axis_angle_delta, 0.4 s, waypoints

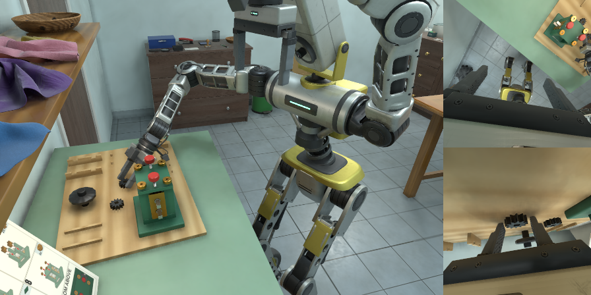R 548 -355 850, 70 2 -71, -3 100 0, 50. L 392 94 1305, 0 0 -100, 0 -100 0, 110. Base. Camera 830 507 1486, -54 -66 -51, -77 64 0

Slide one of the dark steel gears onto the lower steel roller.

right position: 0.0 0.0 0.0; rotation: -0.13 0.03 -0.99 0.2; gripper: 3.1
left position: 0.0 0.0 0.0
